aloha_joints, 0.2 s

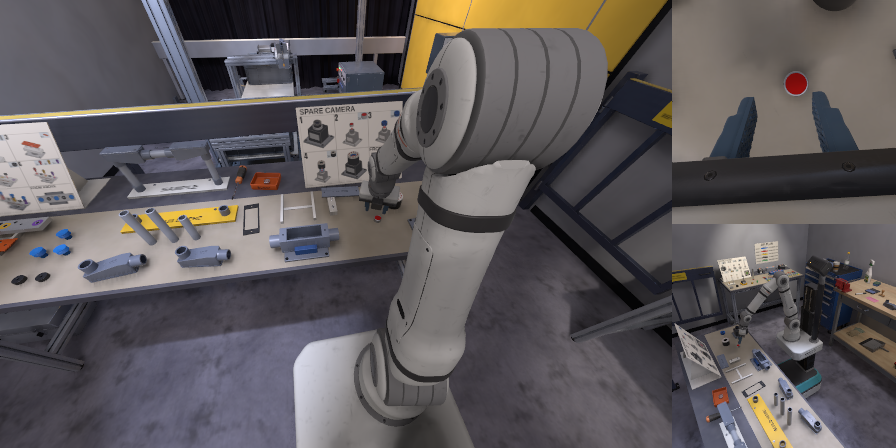R joints 9 10 126 -10 25 -157, 511 -90 73, 30 -12 -95, -41 -91 -1, 46. Torso joints 348. Base. Head -10 48. Camera 1 136 597, 66 -12 -74, -17 -98 0
[0.160, 0.174, 2.205, -0.171, 0.444, -2.732, 0.42, 0.348, 0.000, 0.000, 0.000, -0.174, 0.838]

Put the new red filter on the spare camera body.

[0.177, 0.198, 2.216, -0.201, 0.413, -2.714, 0.42, 0.348, 0.000, 0.000, 0.000, -0.173, 0.838]
